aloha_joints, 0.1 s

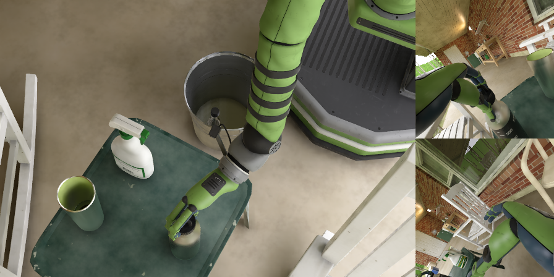R joints 11 56 5 105 98 55 -80, 626 -1 736, -22 97 -14, 98 21 -6, 118, tips 15 -28 141, 23 110 144, 6 110 144. L joints 44 35 -35 114 -6 -49 16, 294 866 650, 16 44 -89, -31 -83 -47, 51, tips 14 -8 147, 23 -73 144, 6 -74 144. Torso joints 286. Camera 161 1153 1834, 13 -37 -92, -92 -40 3
[0.772, 0.618, -0.610, 1.987, -0.102, -0.858, 0.280, 0.43, 0.014, -0.008, 0.147, 0.023, -0.073, 0.144, 0.006, -0.074, 0.144, 0.188, 0.972, 0.083, 1.829, 1.708, 0.955, -1.400, 1.00, 0.015, -0.028, 0.141, 0.023, 0.110, 0.144, 0.006, 0.110, 0.144, 0.286]

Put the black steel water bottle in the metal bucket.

[0.771, 0.614, -0.611, 1.988, -0.103, -0.856, 0.279, 0.30, 0.016, -0.030, 0.148, 0.021, -0.054, 0.138, 0.006, -0.063, 0.141, 0.188, 0.972, 0.083, 1.829, 1.708, 0.955, -1.400, 1.00, 0.015, -0.028, 0.141, 0.023, 0.110, 0.144, 0.006, 0.110, 0.144, 0.286]
